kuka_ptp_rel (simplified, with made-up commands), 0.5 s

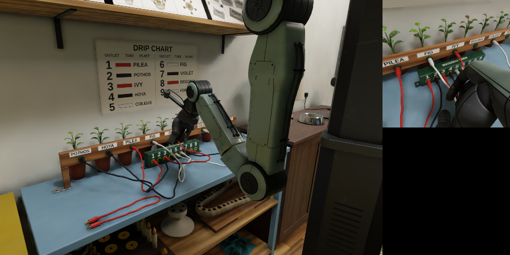R joints 19 -7 138 -1 -98 51, 475 -95 935, 26 39 -88, 50 -84 -22, 10, tips 23 35 128, 23 77 130, 8 53 89, -13 48 80. Torso joints 655. Base. Camera -109 573 1263, 56 -78 -28, -81 -59 1

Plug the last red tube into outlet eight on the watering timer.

PTP_REL {A1 -9.31, A2 -2.49, A3 2.11, A4 4.94, A5 0.73, A6 -8.50}
